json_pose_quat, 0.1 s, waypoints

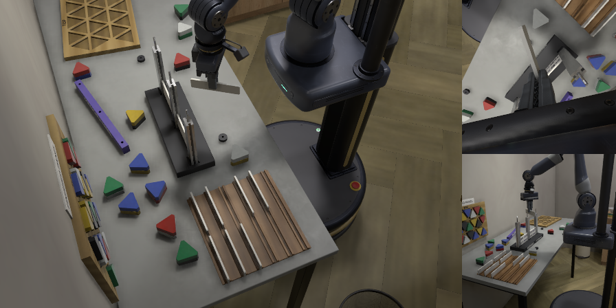R 407 117 293, -1 0 -100, 58 82 0, 4. Base. Camera 676 913 1167, -21 -53 -82, -93 38 -1
{"arm": {"position": [0.407, 0.117, 0.293], "rotation": [0.005, -0.303, -0.953, -0.001], "gripper": 0.004}, "base": [0.000, 0.000, 0.000]}

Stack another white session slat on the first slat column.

{"arm": {"position": [0.434, 0.103, 0.295], "rotation": [0.006, -0.446, -0.895, -0.001], "gripper": 0.000}}
